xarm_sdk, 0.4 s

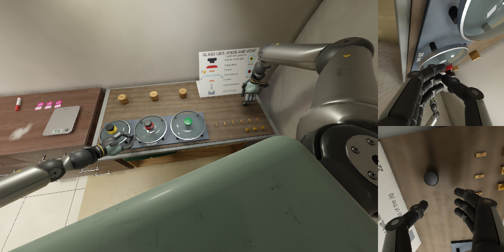R 513 -593 104, 0 0 -100, -95 31 0, 54, tips 0 -36 145, 23 35 147, 0 35 147, -23 35 146. L 499 145 117, 41 -70 -58, 89 18 41, 0, tips 0 10 141, 23 1 145, 0 -4 146, -23 1 145. Base. Camera 115 -26 735, 47 -20 -86, -38 -92 0
right.set_servo_cartesian([512.5, -593.3, 103.5, -179.8, 0.3, -108.3])
right.set_gripper_position(362)
right.move_thumb(0.0, -36.1, 144.6)
right.move_index(23.0, 35.0, 146.9)
right.move_middle(0.0, 35.3, 146.7)
right.move_ring(-23.0, 35.1, 146.4)
left.set_servo_cartesian([499.0, 145.2, 117.2, 144.4, 44.6, 74.7])
left.set_gripper_position(0)
left.move_thumb(0.0, 9.7, 141.5)
left.move_index(23.0, 0.7, 144.6)
left.move_middle(0.0, -3.6, 146.2)
left.move_ring(-23.0, 0.8, 144.8)
base.move(0.0, 0.0, 0.0)

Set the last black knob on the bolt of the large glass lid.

right.set_servo_cartesian([509.3, -639.7, 77.9, -179.7, 0.0, -105.1])
right.set_gripper_position(364)
right.move_thumb(0.0, -35.9, 144.6)
right.move_index(23.0, 34.9, 147.0)
right.move_middle(0.0, 35.8, 146.6)
right.move_ring(-23.0, 35.1, 146.3)
left.set_servo_cartesian([498.8, 145.1, 117.0, 144.5, 44.7, 74.7])
left.move_thumb(0.0, 5.7, 139.5)
left.move_index(23.0, 2.3, 143.9)
left.move_middle(0.0, 0.2, 144.6)
left.move_ring(-23.0, 1.4, 144.2)
base.move(0.1, 0.1, 0.0)
